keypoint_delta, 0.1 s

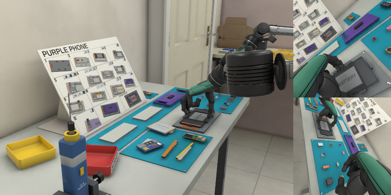R 388 312 1234, 0 100 0, -96 0 -29, 5, tips 18 32 107, 18 62 108, 6 43 74, -10 40 66, -21 39 60. L 189 385 996, 0 100 1, 88 1 -47, 66, tips 15 -6 124, 23 -87 125, 7 -87 125, -10 -41 64, -22 -40 57. Base. Camera 1263, 0 31 95, 100 -1 0

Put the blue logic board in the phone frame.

R500500500496500499504501501t500500499i500499500m500500500r500500501l501500499 L500497500504501498496501502t500500500i500500500m500501500r500500502l500500502 B500500500
